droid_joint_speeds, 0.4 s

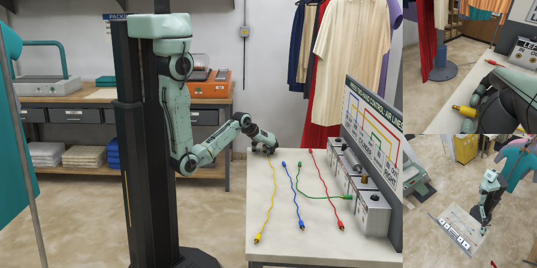R joints -79 -2 119 -7 -74 45, 170 501 -2, -26 30 -92, 76 66 0, 18, tips 23 29 129, 24 79 130, 8 53 88, -13 49 78. Torso joints 575. Base. Camera 1097 -962 707, -64 69 -34, 74 67 -2

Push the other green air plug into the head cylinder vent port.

[0.00, 0.00, 0.01, 0.00, -0.01, 0.00, 0.88, 0.000, 0.012, 0.000, 0.000, 0.000, 0.000, 0.000, -0.002, 0.003, 0.000, 0.000, 0.002, 0.000, 0.000, 0.000, 0.000]
